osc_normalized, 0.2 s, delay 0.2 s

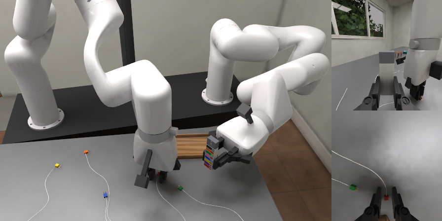R 456 5 828, -3 2 -100, -51 -86 0, 21. L 511 137 918, 47 -88 0, -88 -47 0, 24. Camera 931 -78 1420, -76 17 -62, 22 98 0

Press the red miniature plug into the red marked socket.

[0.000, 0.003, -0.005, 0.000, 0.000, 0.000, 0.52, 0.000, 0.000, 0.000, 0.000, 0.000, 0.000, 1.00]
